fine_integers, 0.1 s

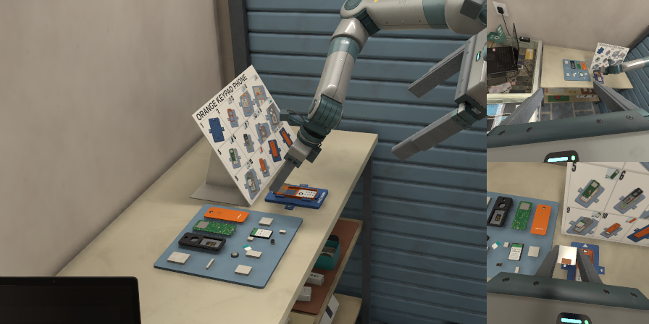R 518 -527 925, 40 -35 -85, -65 -76 0, 45. L 514 110 1361, 38 -65 -66, -61 -71 34, 128. Base. Camera 996 878 1757, -24 -86 -46, -95 30 -8
51782,-52703,92488,26673,-9928,7704,4469,51425,10963,136054,23467,-6768,7960,12800,0,0,0

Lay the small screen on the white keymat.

48393,-56288,91397,26655,-9945,7673,3988,51444,10990,136036,23469,-6766,7966,12800,6,6,3
